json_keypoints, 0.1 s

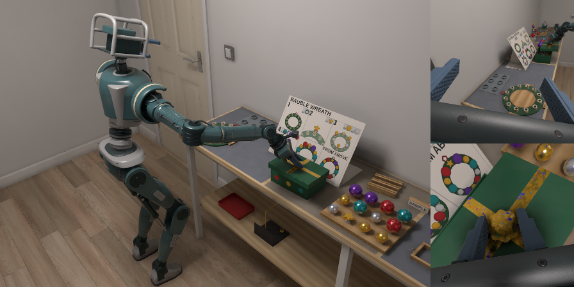R 430 -742 968, 51 -42 -75, -63 -78 1, 39. L 324 264 1254, 51 -86 -7, -83 -46 -32, 110. Base. Camera -605 -1640 1915, 48 70 -53, 80 -59 -6
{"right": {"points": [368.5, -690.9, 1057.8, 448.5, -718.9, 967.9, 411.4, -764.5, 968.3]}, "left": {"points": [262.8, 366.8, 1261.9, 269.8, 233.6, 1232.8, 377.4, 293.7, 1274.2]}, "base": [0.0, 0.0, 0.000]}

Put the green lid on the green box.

{"right": {"points": [405.7, -670.9, 1063.0, 480.8, -699.6, 969.9, 447.1, -741.2, 971.0]}, "left": {"points": [262.7, 366.9, 1261.9, 269.8, 233.7, 1232.8, 377.3, 293.8, 1274.2]}, "base": [0.1, 0.2, 0.000]}
